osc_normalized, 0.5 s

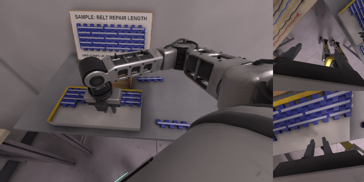R 353 -68 86, 5 -4 -100, -59 -81 0, 26. L 270 300 370, 0 0 -100, 0 -100 0, 110. Base. Head -32 51. Camera 105 -40 483, 54 -33 -78, -53 -85 0

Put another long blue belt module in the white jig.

[-0.477, -0.524, -0.002, 0.160, 0.220, -0.013, 0.53, 0.000, 0.000, 0.000, 0.000, 0.000, 0.000, -1.00, 0.000, 0.000, 0.000, 0.000, 0.000]
